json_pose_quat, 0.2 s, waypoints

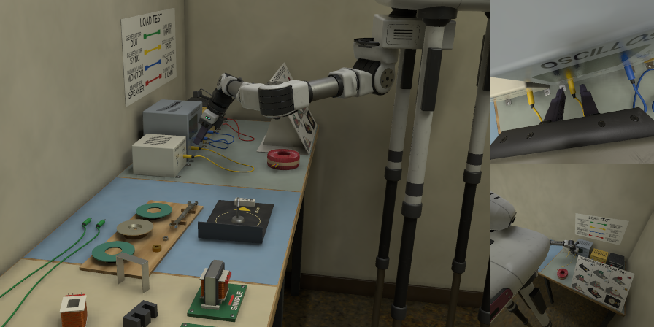R 796 -130 72, 47 -8 -88, -16 -99 0, 28. Base. Camera 515 1757 640, 6 -94 -33, -100 -7 1
{"arm": {"position": [0.796, -0.130, 0.072], "rotation": [0.019, 0.967, -0.078, 0.243], "gripper": 0.028}, "base": [0.000, 0.000, 0.000]}

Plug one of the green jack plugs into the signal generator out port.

{"arm": {"position": [0.771, -0.126, 0.092], "rotation": [0.052, 0.947, -0.212, 0.235]}, "base": [0.000, -0.001, 0.000]}
